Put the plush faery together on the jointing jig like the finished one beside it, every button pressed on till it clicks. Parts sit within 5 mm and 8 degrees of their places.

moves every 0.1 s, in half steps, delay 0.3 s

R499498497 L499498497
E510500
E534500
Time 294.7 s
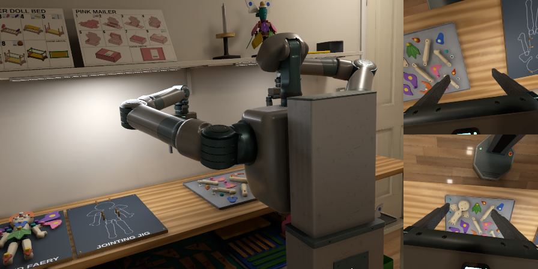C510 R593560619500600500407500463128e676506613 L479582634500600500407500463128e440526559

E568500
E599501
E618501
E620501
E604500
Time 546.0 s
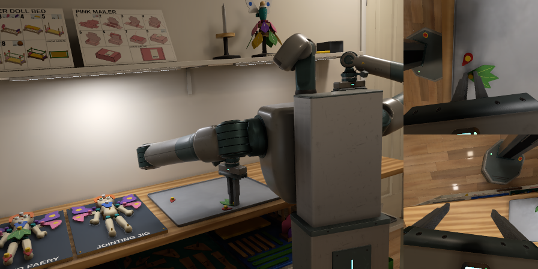C510 R667559625500600500402500480128e734523583 L530637594500600500436500576017e447572576

hold
hold
L499480498
L498456497
L491424497500500500497
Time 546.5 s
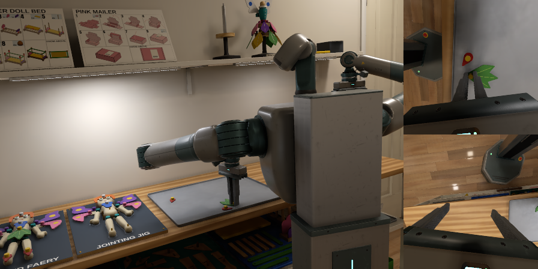C510 R667559625500600500402500480128e734523583 L530637594500600500436500576015e447572576

L478404495500494500496
L440414491500468500509
L399440487500436500500
L365470483500412500500
L351486480500400500500
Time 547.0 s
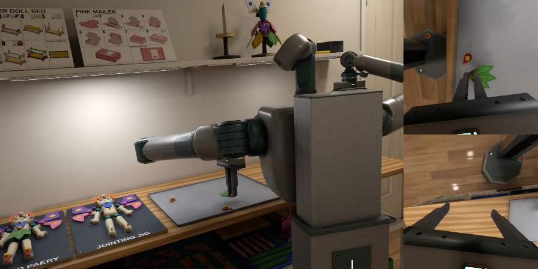C510 R667559625500600500402500480128e734523583 L528624594500600500434500575014e446565577

L348496479500396500500
L349498481500396500500
L348498482499398503500
L348498482499398503500
L348500482499396503500
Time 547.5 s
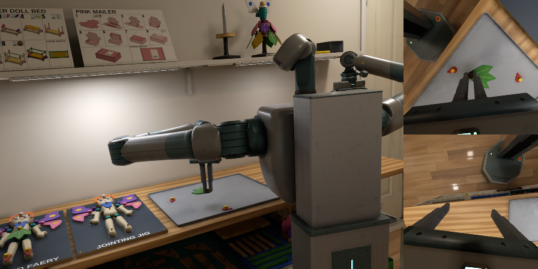C510 R667559625500600500402500480128e734523583 L496619591501600500401501510014e425558543

L348500482501396502500
L348498482501396502500
L348498482501398502500
L348498482501398502500
L348498482501398502500
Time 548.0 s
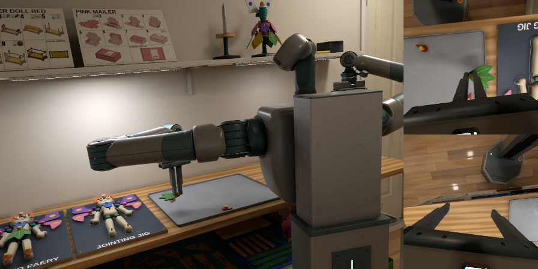C510 R667559625500600500402500480128e734523583 L467619588500600500417500444014e420554520

L348498482501396502500
L349498481501396502500
L349498481499398503500
L350498482499398503497
L358498482499402503496
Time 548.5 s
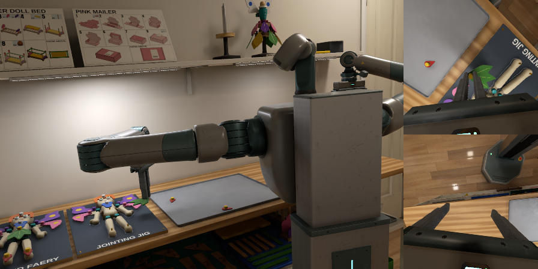C510 R667559625500600500402500480128e734523583 L434619585501600500480500402014e419550502

L369498485501410502509
L394498487501428502500
L422498491501448502500
L456498495499470503500
hold
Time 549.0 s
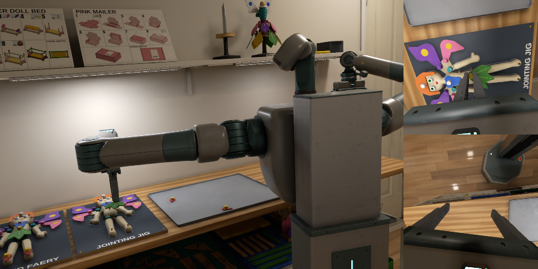C510 R667559625500600500402500480128e734523583 L403619582501600500550499413013e419549498

hold
hold
hold
hold
hold
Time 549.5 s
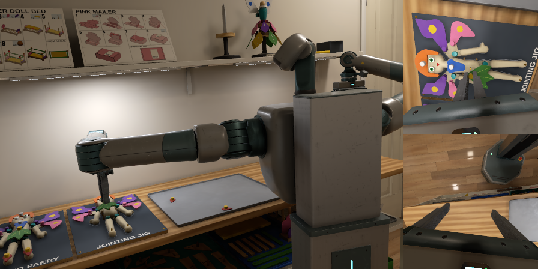C510 R667559625500600500402500480128e734523583 L395619581500600500565500424013e419549499

L504496500
hold
L504496500
hold
hold
L502498499
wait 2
L508502505500498500500
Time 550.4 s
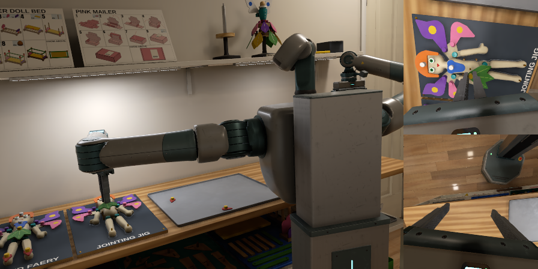C510 R667559625500600500402500480128e734523583 L396619581500600500565500424013e419549499

L513508509
L515514509
L512516507
L508516505
L506516501
L503514498
L502512499
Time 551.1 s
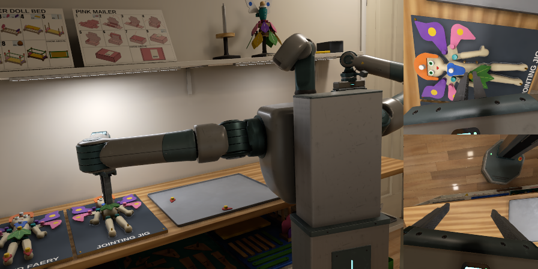C510 R667559625500600500402500480128e734523583 L398621583500600500565500424013e419550500

L502510499
L502510499
L502510499502500499509
L501508497
hold
